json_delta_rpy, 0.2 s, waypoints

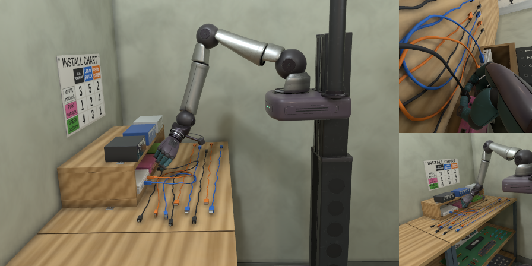R 579 56 35, 57 2 -82, -3 100 1, 2, tips 18 34 106, 19 57 108, 7 45 63, -10 43 56, -22 42 51. Base. Camera 341 1432 496, 5 -97 -22, -100 -4 -5

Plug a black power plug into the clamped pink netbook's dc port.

{"arm": {"position": {"x": 8.0, "y": 0.4, "z": 0.0}, "rotation": {"roll": 0.3, "pitch": -0.1, "yaw": 0.6}, "grip": 0.00, "thumb": {"thumb_x": 0.4, "thumb_y": 5.1, "thumb_z": -2.0}, "index": {"index_x": 1.2, "index_y": -6.7, "index_z": -3.9}, "middle": {"middle_x": 0.0, "middle_y": 0.1, "middle_z": 0.0}, "ring": {"ring_x": -0.1, "ring_y": -0.3, "ring_z": 0.0}, "little": {"little_x": 0.8, "little_y": -1.0, "little_z": 1.2}}, "base": {"forward": -0.2, "left": 0.4, "turn_left": 0.0}}
